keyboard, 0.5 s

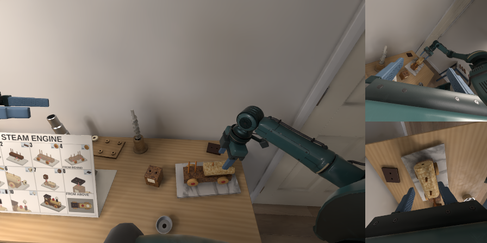R 155 521 381, -20 98 4, 2 4 -100, 59. L -326 220 298, 91 27 31, 40 -39 -83, 110. Base. Head -17 41. Camera 1432, 0 66 75, 100 0 0

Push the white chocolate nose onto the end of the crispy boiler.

R> d10 r111 w50 i17 e25 j2 x10
